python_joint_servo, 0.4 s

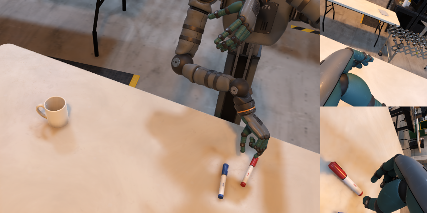R joints 37 11 -57 97 23 -63 -23, 466 77 96, 47 -11 -88, 24 97 0, 18, tips 15 24 125, 15 70 125, 6 44 75, -10 40 66, -21 39 60. L joints 107 16 -63 119 60 -92 141, 392 -113 499, 25 -79 -56, -94 -34 5, 96, tips 15 12 123, 21 -106 124, 4 -106 125, -13 -107 122, -28 -104 102. Torso joints 744. Camera 1306 -61 1120, -67 -14 -72, -25 97 4
right.servo_j([0.641, 0.185, -0.994, 1.687, 0.405, -1.107, -0.405])
right.gripper.move(0.018)
right.move_thumb(0.015, 0.024, 0.125)
right.move_index(0.015, 0.070, 0.125)
right.move_middle(0.006, 0.044, 0.075)
right.move_ring(-0.010, 0.040, 0.066)
right.move_little(-0.021, 0.039, 0.060)
left.servo_j([1.875, 0.276, -1.096, 2.069, 1.053, -1.614, 2.455])
left.gripper.move(0.096)
left.move_thumb(0.015, 0.012, 0.123)
left.move_index(0.021, -0.106, 0.124)
left.move_middle(0.004, -0.106, 0.125)
left.move_ring(-0.013, -0.107, 0.122)
left.move_little(-0.028, -0.104, 0.102)
torso.move(0.744)

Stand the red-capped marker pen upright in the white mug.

right.servo_j([0.634, 0.167, -1.003, 1.640, 0.391, -1.072, -0.411])
right.move_index(0.014, 0.070, 0.125)
right.move_little(-0.021, 0.039, 0.059)
